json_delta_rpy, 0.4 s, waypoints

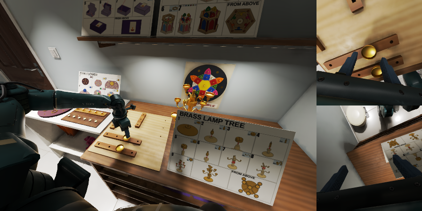R 349 -400 416, -1 0 -100, 0 100 0, 110. L 398 381 82, 1 -1 -100, -43 -90 0, 55. Base. Head 25 35. Camera 109 37 556, 74 35 -57, 42 -91 0

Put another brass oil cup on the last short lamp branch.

{"right": {"position": {"x": 0.0, "y": 0.0, "z": 0.3}}, "left": {"position": {"x": 0.7, "y": -0.6, "z": -37.9}, "rotation": {"roll": 0.5, "pitch": 0.2, "yaw": 0.0}}, "head": {"pan": -0.1, "tilt": 0.0}}
